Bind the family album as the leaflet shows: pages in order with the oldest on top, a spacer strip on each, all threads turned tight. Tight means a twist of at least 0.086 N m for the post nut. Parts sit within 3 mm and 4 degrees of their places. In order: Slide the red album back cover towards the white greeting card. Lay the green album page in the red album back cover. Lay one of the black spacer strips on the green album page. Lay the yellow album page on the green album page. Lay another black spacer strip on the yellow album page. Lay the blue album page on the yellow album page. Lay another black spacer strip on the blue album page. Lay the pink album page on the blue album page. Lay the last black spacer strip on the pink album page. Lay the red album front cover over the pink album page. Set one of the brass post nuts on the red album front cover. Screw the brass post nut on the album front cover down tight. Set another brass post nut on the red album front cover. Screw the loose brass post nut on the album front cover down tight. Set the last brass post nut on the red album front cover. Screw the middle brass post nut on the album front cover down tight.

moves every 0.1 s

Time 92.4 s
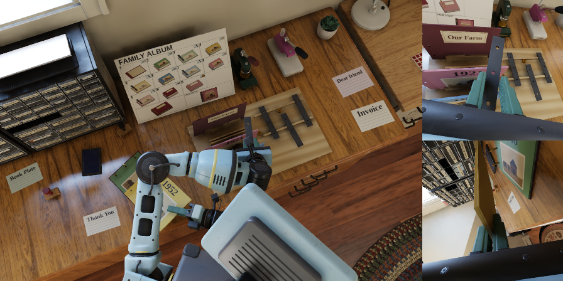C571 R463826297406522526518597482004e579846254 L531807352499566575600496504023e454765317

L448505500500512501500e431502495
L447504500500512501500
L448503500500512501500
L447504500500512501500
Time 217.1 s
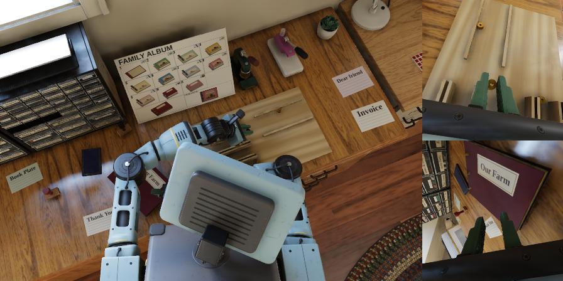C571 R448836313425562522559579483026e562812324 L536839374566570526535501406015e431796323

R481525507 L446489492499503500500
R493522502 L446492492499504500500
R499516500 L445494492499504500500e450497485
R500512500 L445496492500503500500
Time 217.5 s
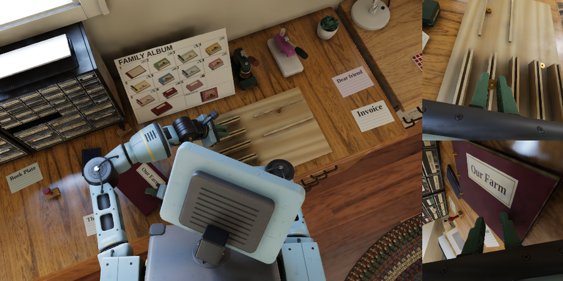C571 R442845315424562522559579483026e558817322 L512835371568570522531500405015e409794318

L445497492500503500500
L444499492499504500500
L444500492499504500500
L445500492499503500500
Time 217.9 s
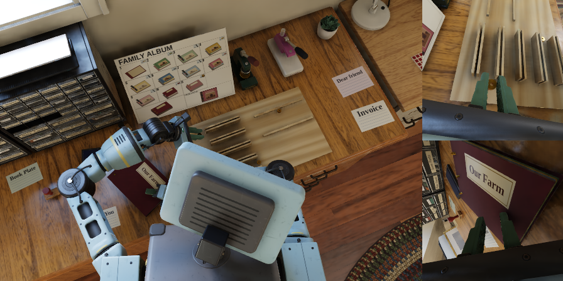C571 R442846315424561522559579483025e559818322 L489834368569570519526500404015e390795309

R500504500 L445501492500503500500
L444501493500503500500e469500472
L445501492499503500500e472499472
L445501493499503500500e475499473
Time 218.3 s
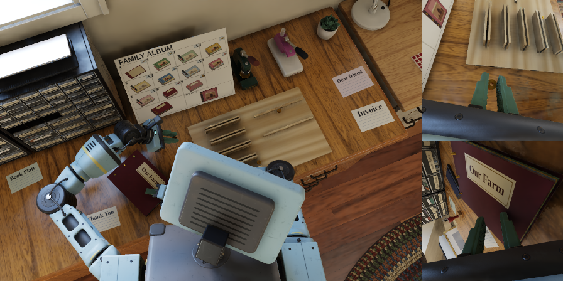C571 R442846315424561523559579483025e559818322 L465834364569570516522500403015e376796296

L444503493500503500500
L444503493500503500500
L445503492500504501500
L446503492
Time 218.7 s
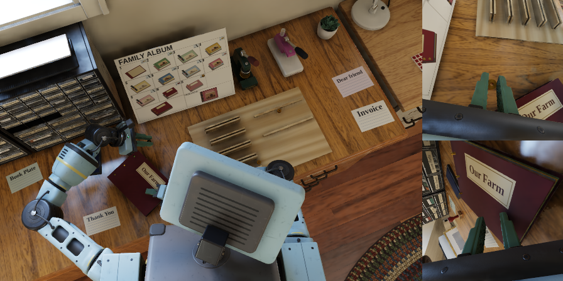C571 R442846315424561523559579483025e559818322 L444835362570570513519500402015e367796285

L445505493499503500500
L448507493499503500500
L464513495500502500500
L480519497e498502496
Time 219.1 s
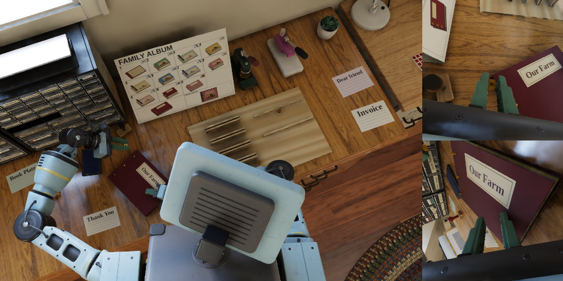C571 R442846315424561523559579483025e559818322 L420838358570570510514500401015e363797278

L492514499
hold
hold
hold
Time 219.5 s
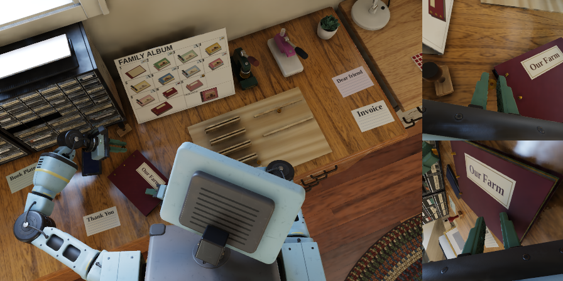C571 R442846315424561523558579483025e559818322 L418842358570571510514500401015e363797277

L507502496
L515504490500501500500
L518505487
L517505488
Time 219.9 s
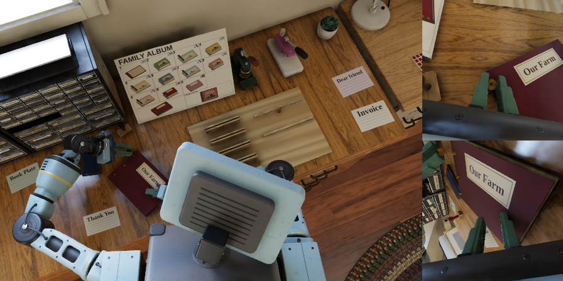C571 R442846315424561523558579483025e559818322 L424843354570571510513500401015e362797275

L513506491
L509507494
L504508498
L501508500
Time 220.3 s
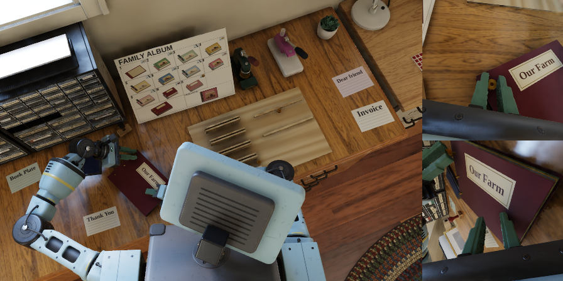C571 R442846315424561523558579483025e559818322 L427846352570571509513500401015e362798274

hold
hold
hold
L500500500501500500514
